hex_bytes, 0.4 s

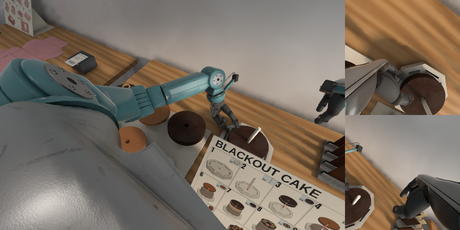R 385 347 275, 1 100 1, 53 -1 85, 17, tips 15 25 125, 15 70 126, 7 43 75. L 234 562 380, 62 45 -64, 32 -89 -32, 28, tips 15 -17 125, 15 -77 125, 6 -43 74. Base. Head 52 52. Camera 1485, 0 79 61, 100 0 0

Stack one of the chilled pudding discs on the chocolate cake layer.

800800800800800800D2D8008008008008008008008008007C38DA57D800800800CA77FF7C2800801852800800800800800800800800800
